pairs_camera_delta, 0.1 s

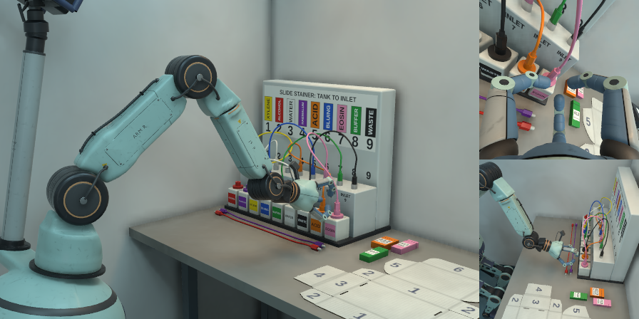R 251 118 1710, 73 19 65, 65 7 -75, 29, tips 0 -23 132, 20 11 132, -19 11 132. Base. Camera 610, 0 -98 -21

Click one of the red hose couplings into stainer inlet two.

position x=-14 y=+23 z=-3 rotation rx=-12.6 ry=-2.0 rz=-0.2 grip=+3 thumb thumb_x=+0 thumb_y=-1 thumb_z=+0 index index_x=+1 index_y=+1 index_z=+0 middle middle_x=-1 middle_y=+1 middle_z=+0
